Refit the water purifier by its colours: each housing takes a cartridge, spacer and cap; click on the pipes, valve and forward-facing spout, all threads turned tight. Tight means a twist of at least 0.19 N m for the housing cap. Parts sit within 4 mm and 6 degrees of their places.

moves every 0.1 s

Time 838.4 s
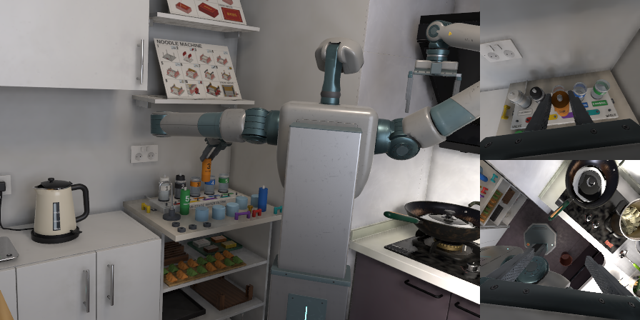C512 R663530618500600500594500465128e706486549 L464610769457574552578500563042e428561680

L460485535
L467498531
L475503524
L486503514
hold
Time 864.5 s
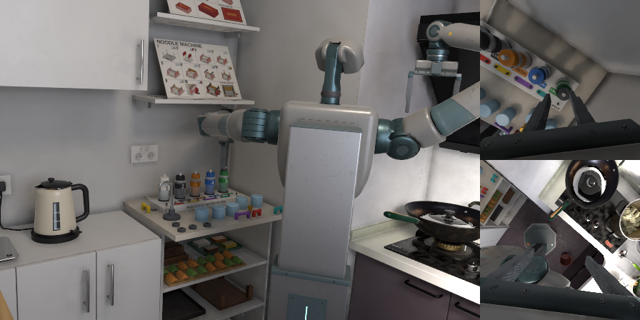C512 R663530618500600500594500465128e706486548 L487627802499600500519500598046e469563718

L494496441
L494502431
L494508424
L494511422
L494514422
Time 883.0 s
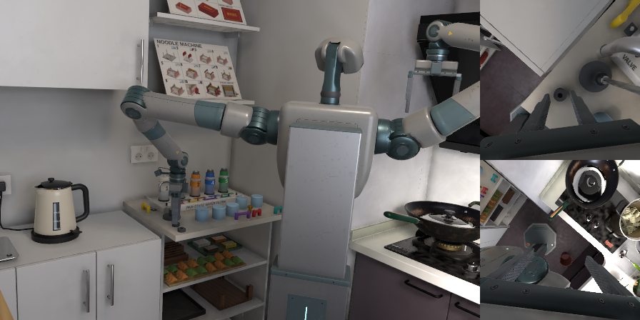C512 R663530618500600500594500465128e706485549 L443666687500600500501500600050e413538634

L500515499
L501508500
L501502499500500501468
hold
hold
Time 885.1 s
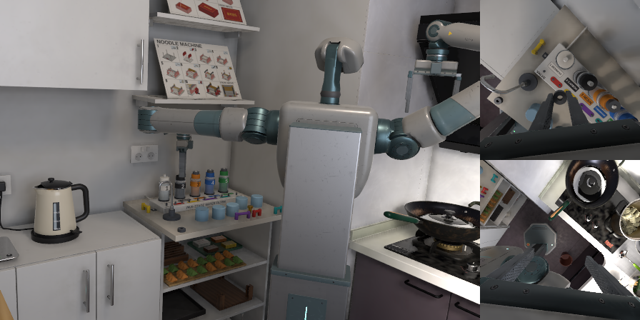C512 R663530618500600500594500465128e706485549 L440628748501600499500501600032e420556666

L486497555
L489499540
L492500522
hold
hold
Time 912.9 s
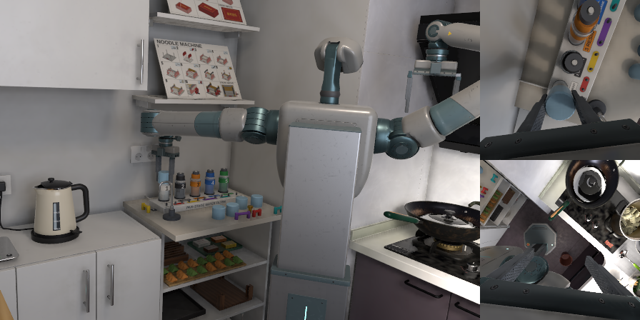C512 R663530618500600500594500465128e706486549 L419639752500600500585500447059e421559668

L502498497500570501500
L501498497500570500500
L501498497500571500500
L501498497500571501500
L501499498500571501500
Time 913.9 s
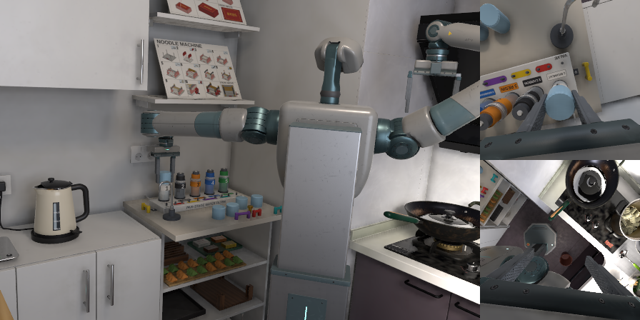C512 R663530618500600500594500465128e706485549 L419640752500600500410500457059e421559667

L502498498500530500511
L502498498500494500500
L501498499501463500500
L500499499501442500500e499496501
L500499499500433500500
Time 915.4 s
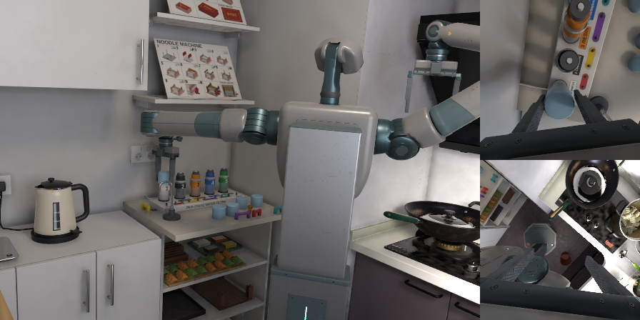C512 R663530618500600500594500465128e706486549 L419640751500600500590500457070e421559667

L501499499500430500500
L501499499500430500500
L501499499500430500500
L501498499500431500500
L500498499500430501500
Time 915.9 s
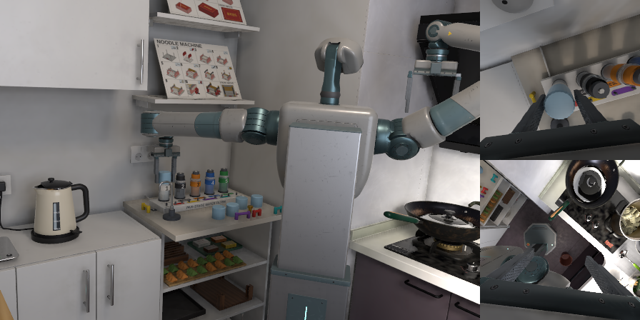C512 R663530618500600500594500465128e706486549 L419640751500600500581500558070e421559667

L500498499500430501500
L501499499500430500500e500496500
L501499499501431500500
L501498499501430500500
L501498498500430500500
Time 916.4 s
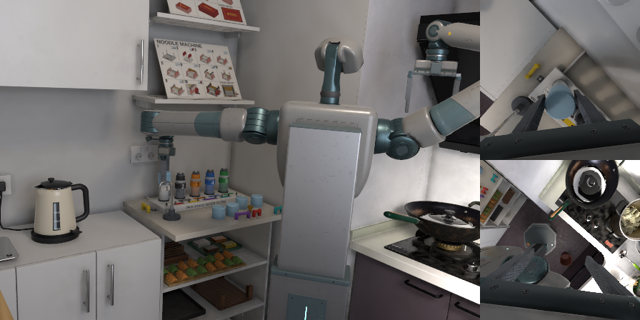C512 R663530618500600500594500465128e706485549 L419640752500600500488500599070e421558667

L501498498500430500500
L500498499500430500500
L501499499500430500500
L501499499500441500500
L501499499500464500500
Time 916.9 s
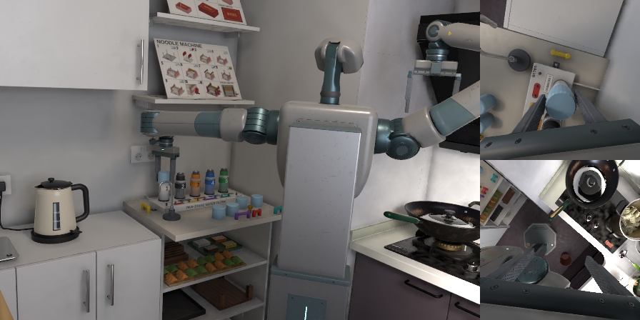C512 R663530618500600500594500465128e706485549 L419640752500600500408500540070e421559667

L501498499500485500500
hold
hold
hold
L500499499500524500486
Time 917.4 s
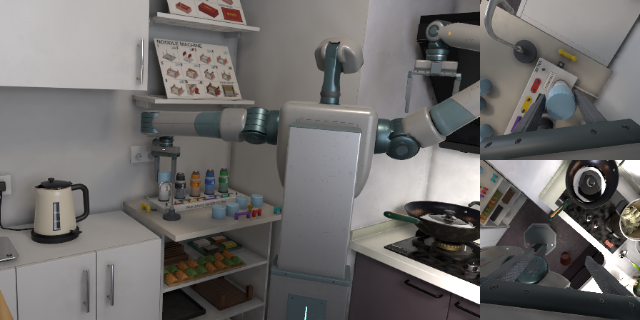C512 R663530618500600500594500465128e706485549 L419640752500600500404500528067e421559667

L500499499500547500500
L503499498500565500500
L502499498500569500500
L503499498500571500500
L503499498500571500500
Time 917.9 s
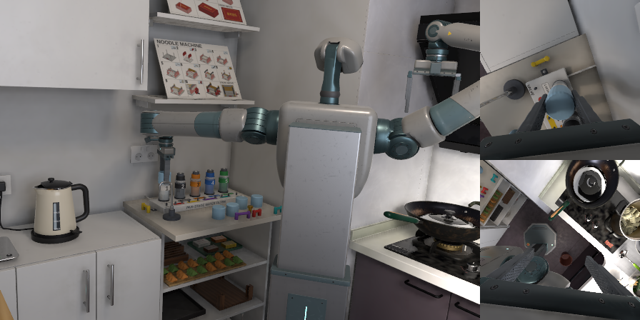C512 R663530618500600500594500465128e706486549 L419640752500600500468500595059e421559667

L503499498500571500500
L503499498500570500500
L503499498500570500500
L503499497500571500500
L503499497500571500500
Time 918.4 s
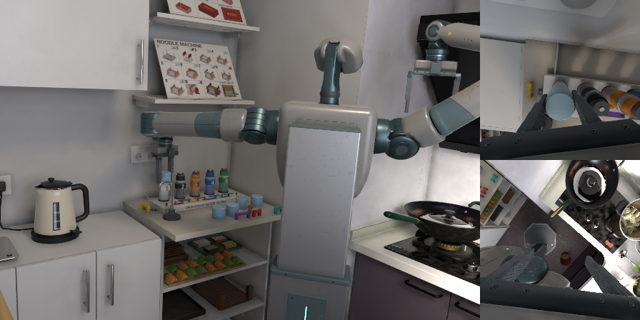C512 R663530618500600500594500465128e706486549 L419640752500600500568500574059e421559667

L503499497500571501500e500498502
L503499497500571501500
L503499497500571501500
L502499497500571501500
L502499497500570501500
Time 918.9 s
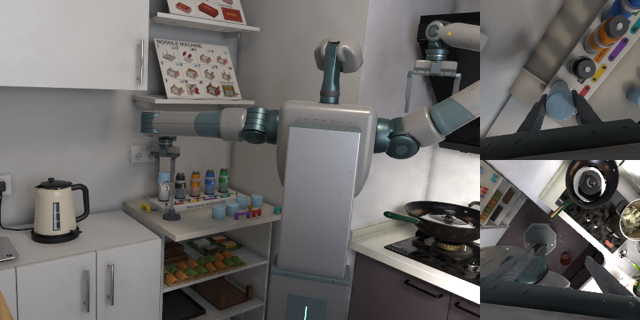C512 R663530618500600500594500465128e707486549 L419640752500600500597500476059e421559668

L502499497500570501500
L502499497500570501500
L502499497500571501500
L502499497500571500500
L501499497500571500500
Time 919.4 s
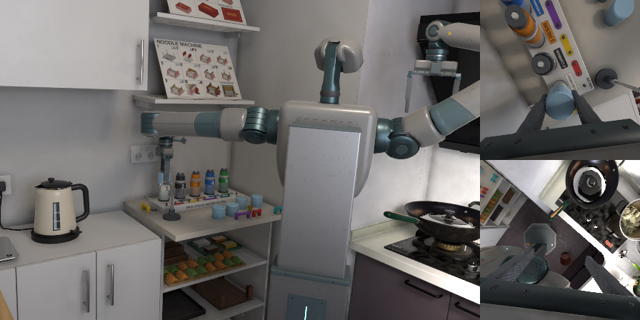C512 R663530618500600500594500465128e706485549 L419640752500600500526500403059e421559668

L501499497500571500500
L501499498500571500500
L501499498500570500500
L501499498500570500500e500498501
L501499498500570500500
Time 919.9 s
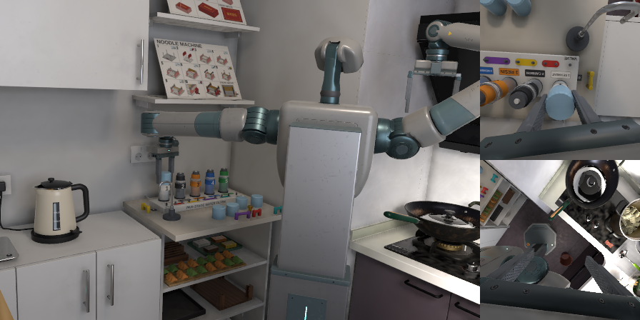C512 R663530618500600500594500465128e706485549 L419640752500600500428500431059e421559668

L502499498500570500500
L502499498500553500500
L502499498500529500511
L502499498500495500500
L501498499500465500500
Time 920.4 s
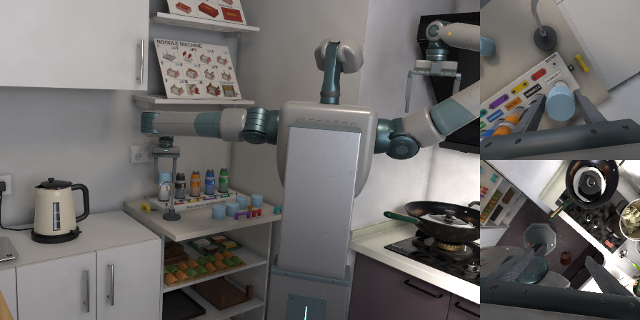C512 R663530618500600500594500465128e706485549 L419640751500600500404500473070e421559668

L500498499500446500500
L500498499501438500500
L501499499501436500500
L501498499500435500500
L501498499500435500500
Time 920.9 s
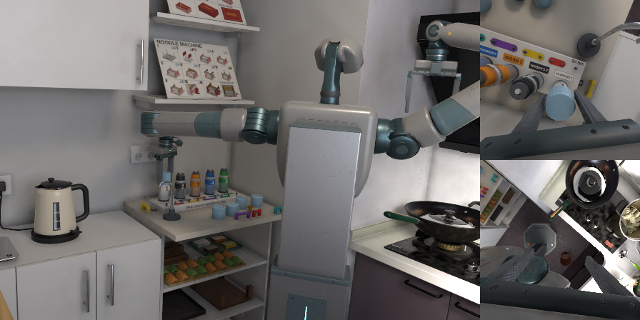C512 R663530618500600500594500465128e706485549 L419640752500600500457500410070e421559667

L501498499500435500500
L501499499500436500500
L501499499500436500500
L500499499500436500500e500497500
L500498499501435500500
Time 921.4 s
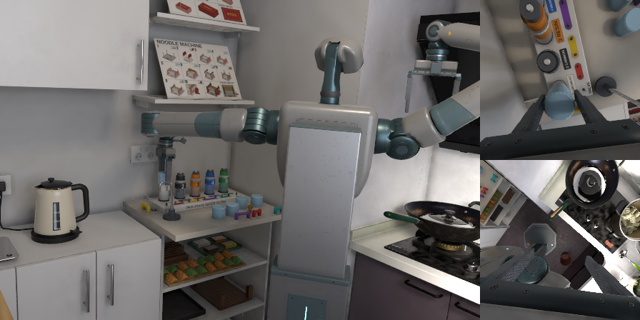C512 R663530618500600500594500465128e706485549 L419641752500600500559500420070e421560668

L500498499501435500500
L501498498500436500500
L501498498500451500500
L501499499500473500485
L501499499500506500500
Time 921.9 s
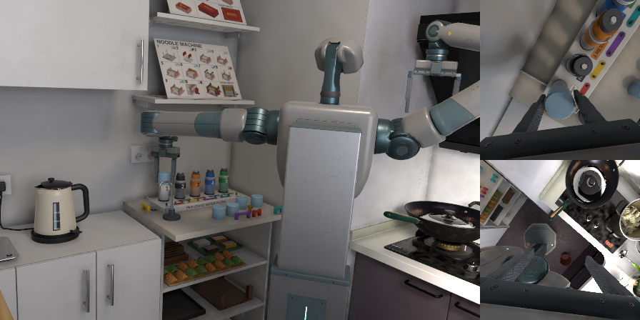C512 R663530618500600500594500465128e706486549 L419640752500600500598500479068e421559668

L501499499500536500500
L502499498500557500500
L502499498500565500500
L502499498500567500500
L503499498500568500500
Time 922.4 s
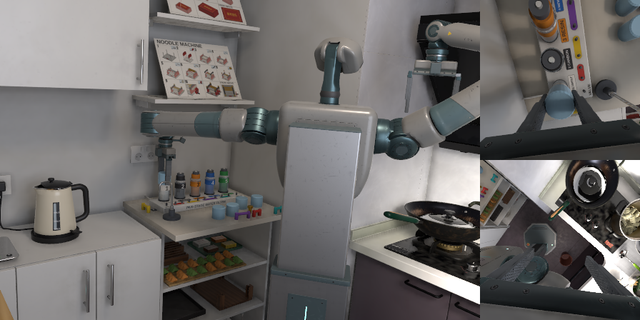C512 R663530618500600500594500465128e706486549 L419640752500600500549500413059e421559667

L503499498500568500500
L503499498500568500500
L503499498500567500500
L503499498500567500500
L503499498500567500500
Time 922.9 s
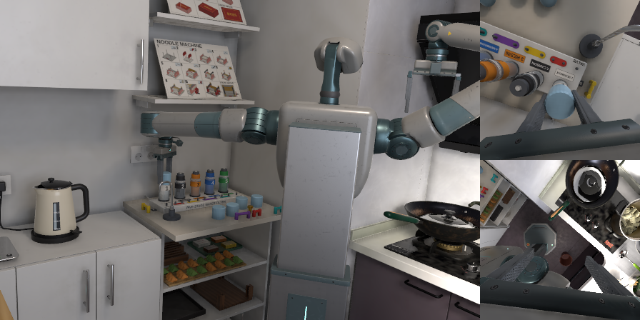C512 R663530618500600500594500465128e706486549 L419641752500600500452500412059e421559667

L503499497500567500500
L503499497500552500500e500497501
L503499497500530500500
hold
hold
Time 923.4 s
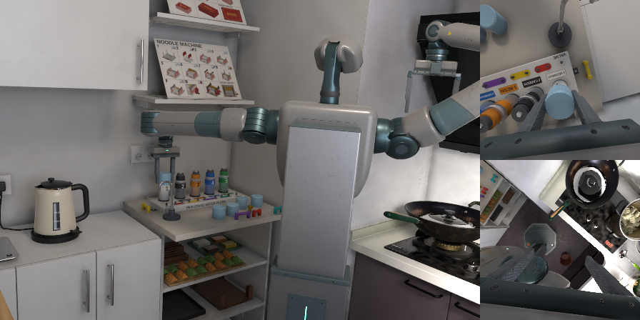C512 R663530618500600500594500465128e706486549 L419641752500600500413500451059e421559668

hold
L503499497500524500500
L503499497500543500500
L502499497500541500500
hold
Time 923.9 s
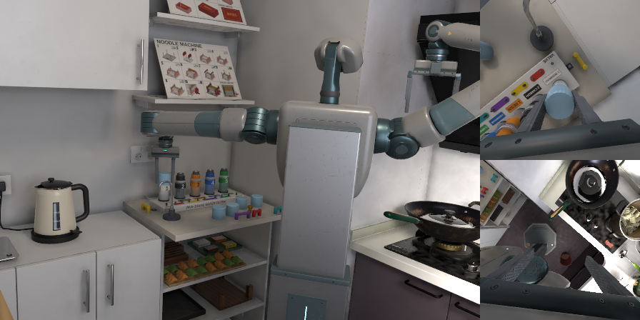C512 R663530618500600500594500465128e706486549 L419641752500600500401500487059e421559668

L502499497500508500500
hold
hold
L501498498500500500500
hold
hold
hold
L501498499
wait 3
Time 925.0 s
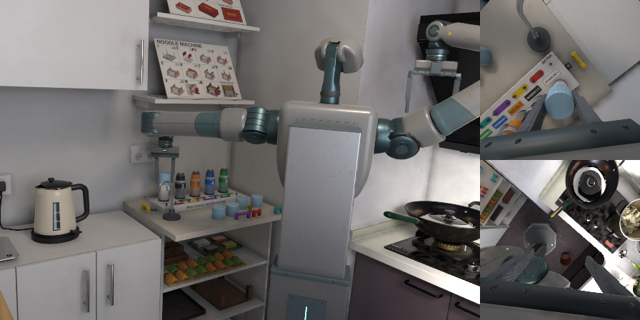C512 R663530618500600500594500465128e706485549 L419641752500600500400500490059e421559668

L501498498500497500511
L501498498500478500500
L502499497500456500500
L502499497500439500500
L502499497500433500500
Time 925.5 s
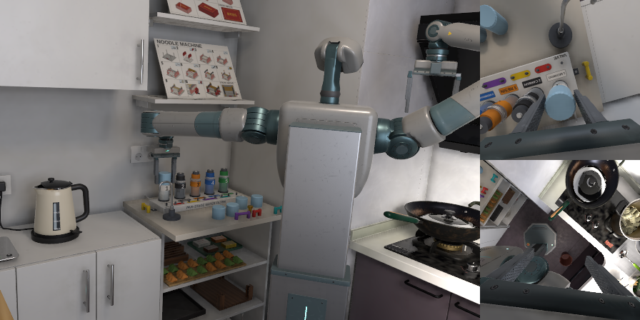C512 R663530618500600500594500465128e706485549 L419641752500600500419500441070e421559668

L501498498500432500500
L501498499500432500500
L501499499500432500500
L501499499500432500500
L501498499500432500500
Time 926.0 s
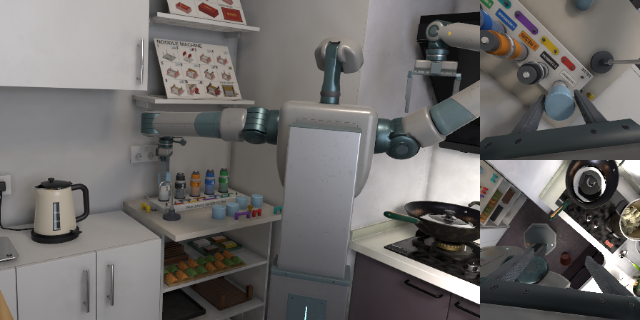C512 R663530618500600500594500465128e706485549 L419641752500600500510500400070e421560668

L501498499500432500500
L501498499501432501500
L500499499501433501500
L500498499500443500500
L500498499500464500500
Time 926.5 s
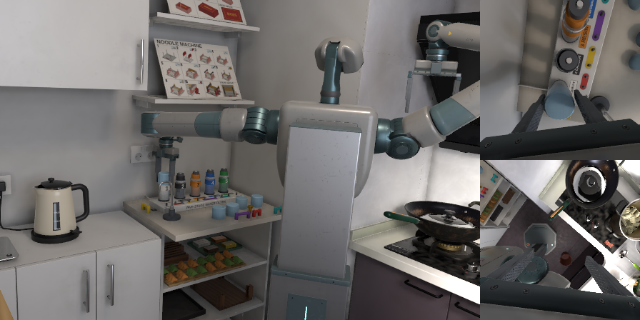C512 R663530618500600500594500465128e706485549 L419641752500600500588500452070e421560667

L501498499500495500485
L501499499500529500500
L501499499500542500500
L502499498500533500500
hold
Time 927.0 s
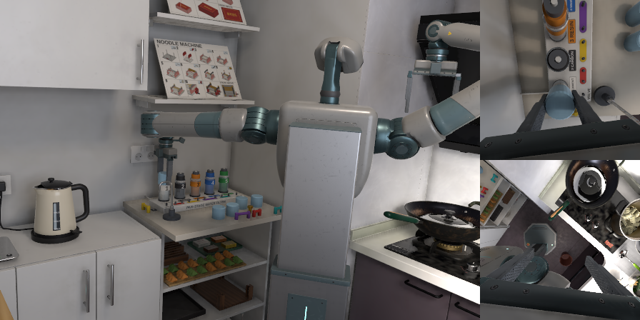C512 R663530618500600500594500465128e706485549 L419641752500600500567500426059e421560668

hold
hold
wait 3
L502499498500523500500
L502499498500547500500e500498502
L503499498500564500500
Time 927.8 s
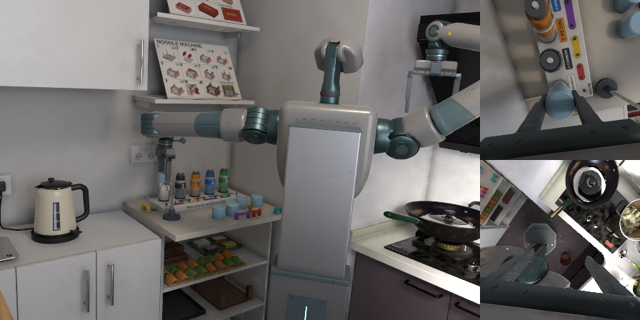C512 R663530618500600500594500465128e706485549 L419641752500600500555500417059e421560667

L503499498500568500500
L503499498500570500500
L504499498500568500500
L501499498500549500506
L502499498500527500500
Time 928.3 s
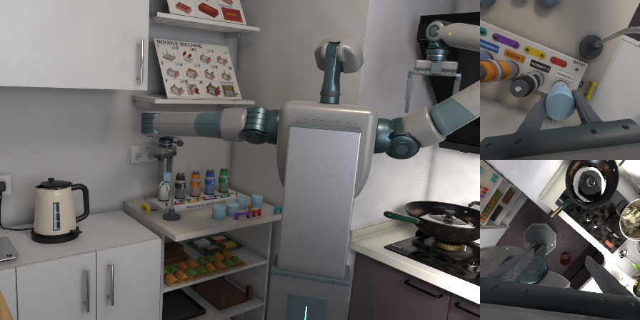C512 R663530618500600500594500465128e706485549 L419641752500600500457500410060e421560668

hold
hold
hold
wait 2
L501498499500501500512
L501494499500500500500
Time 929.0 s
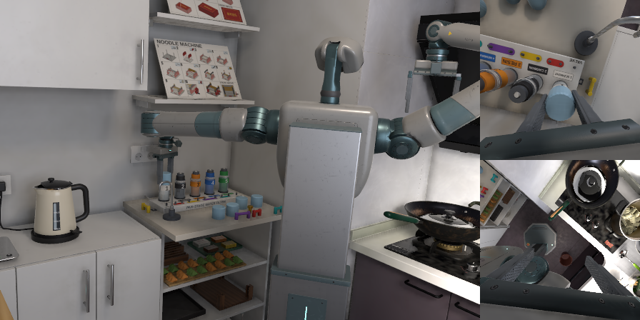C512 R663530618500600500594500465128e706485549 L419641752500600500451500413064e421559667

L501482499
L503468498500499500500
L510460494500493500500
L519461489500485500500
L533473483500472500500
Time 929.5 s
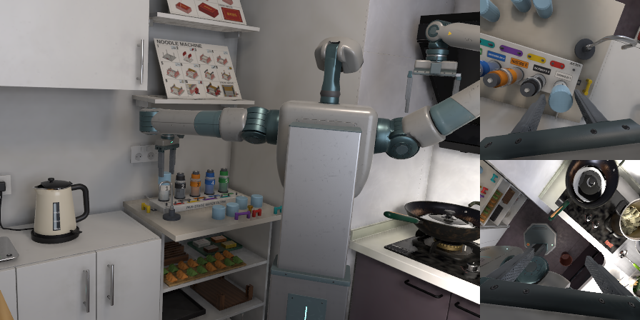C512 R663530618500600500594500465128e706485549 L421631751500600500455500411071e420556665

L544487478500462500507
L553501475500455500500
L556510474500453499500
L557516474500452499500
L557520475500451499500
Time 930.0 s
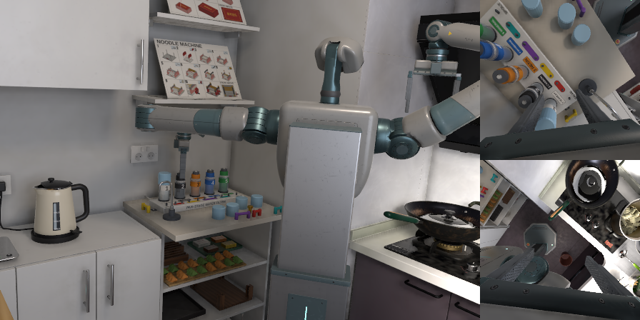C512 R663530618500600500594500465128e706485549 L443629740499600500521501402078e417553660

L557522476500451499500
L556525477500451499500
L555526477500451499500
L555527477500451499500
L554528477500451499500e507515516
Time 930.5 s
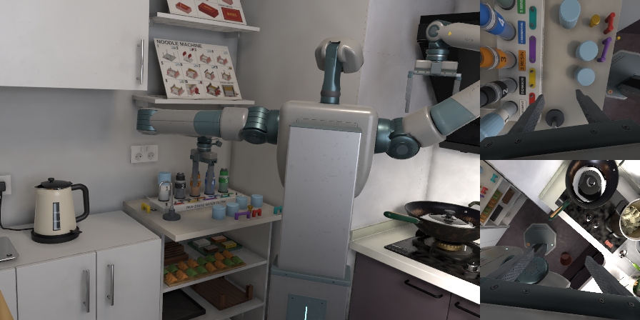C512 R663530618500600500594500465128e706485549 L465639731499600500577501437078e419557663

L552529477500452499500e508516517
L545526480500458499500e509514518
L536521484500466499500e507515513
L522513490500478500500
hold
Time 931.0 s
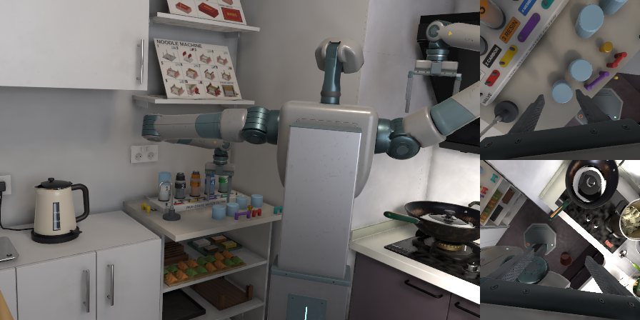C512 R663530618500600500594500465128e706485549 L486651722500600500600500498078e422564669

hold
hold
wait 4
L500500499
hold
hold
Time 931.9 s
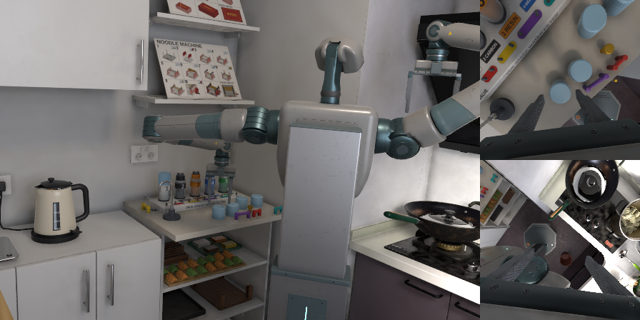C512 R663530618500600500594500465128e706485549 L486652722500600500600500500078e423565670

L500499499
hold
L500500499
L500511499
L500526499
L501537499
L500538500501500500500
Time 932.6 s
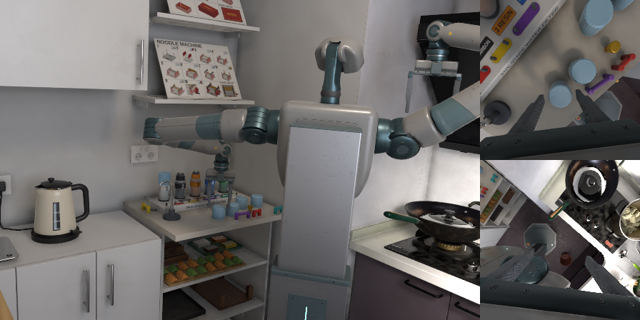C512 R663530618500600500594500465128e706485549 L486659722500600499600500500078e424567671

L500530499
L500520499
L500510499
L500503499500499500466
hold
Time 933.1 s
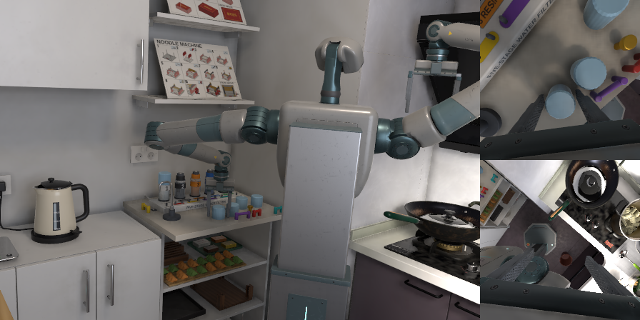C512 R663530618500600500594500465128e706485549 L486668722500600500600500501064e425571671

L501499499500500500500
hold
L500498499
L498490500500495500500
L495479501500487500500
L488465504500473500500
